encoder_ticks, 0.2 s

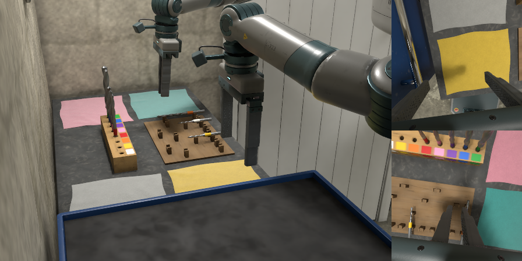R joints 69 30 -77 82 69 -85 36, 699 -180 925, 7 2 -100, 25 -97 0, 21. L joints 54 47 -60 115 69 -101 74, 531 263 954, 0 0 -100, 25 -97 0, 128. Torso joints 816. Camera 656 1120 1378, -4 -91 -41, -100 4 -1
2835,2386,1168,2976,2837,1076,2453,21,2660,2584,1366,3361,2830,897,2890,128,816

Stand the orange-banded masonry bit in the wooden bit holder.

2851,2355,1159,2856,2918,984,2369,21,2660,2584,1366,3361,2831,897,2890,128,816
